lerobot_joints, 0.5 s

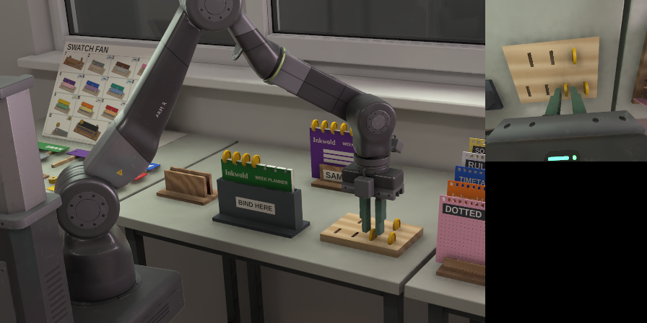R joints 53 44 79 0 57 -42, 334 -470 41, 0 0 -100, -19 -98 0, 18. Torso joints 340. Camera -1072 -891 704, 85 42 -33, 42 -91 -7
{"j1.pos": 52.8, "j2.pos": 44.3, "j3.pos": 78.6, "j4.pos": -0.1, "j5.pos": 57.3, "j6.pos": -42.0, "grip.pos": 16, "t1.pos": 339.9}

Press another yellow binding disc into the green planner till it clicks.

{"j1.pos": 52.8, "j2.pos": 44.7, "j3.pos": 79.1, "j4.pos": 0.2, "j5.pos": 56.1, "j6.pos": -42.2, "grip.pos": 0, "t1.pos": 340.0}
